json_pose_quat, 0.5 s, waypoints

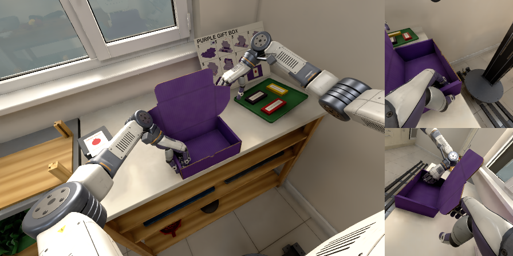R 640 -188 986, -12 13 -98, 23 97 10, 50, tips 15 14 125, 21 79 125, 4 79 125, -12 80 121, -28 82 109. L 500 123 875, -48 16 -86, 14 98 11, 3, tips 16 -38 123, 20 -57 125, 4 -57 124, -12 -54 119, -27 -56 109. Base. Camera 157 179 1440, 65 -24 -72, -43 -90 -9
{"right": {"position": [0.640, -0.188, 0.986], "rotation": [0.067, -0.111, -0.990, -0.059], "gripper": 0.050, "thumb": [0.015, 0.014, 0.125], "index": [0.021, 0.079, 0.125], "middle": [0.004, 0.079, 0.125], "ring": [-0.012, 0.080, 0.121], "little": [-0.028, 0.082, 0.109]}, "left": {"position": [0.500, 0.123, 0.875], "rotation": [0.251, -0.054, -0.964, -0.069], "gripper": 0.003, "thumb": [0.016, -0.038, 0.123], "index": [0.020, -0.057, 0.125], "middle": [0.004, -0.057, 0.124], "ring": [-0.012, -0.054, 0.119], "little": [-0.027, -0.056, 0.109]}, "base": [0.000, 0.000, 0.000]}

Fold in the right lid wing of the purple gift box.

{"right": {"position": [0.590, -0.178, 0.979], "rotation": [0.027, -0.188, -0.976, -0.109], "ring": [-0.012, 0.079, 0.122]}, "left": {"position": [0.501, 0.124, 0.866], "rotation": [0.256, -0.050, -0.963, -0.072], "gripper": 0.000, "thumb": [0.020, -0.072, 0.105], "index": [0.019, -0.037, 0.116], "middle": [0.005, -0.050, 0.121], "ring": [-0.012, -0.055, 0.120]}}
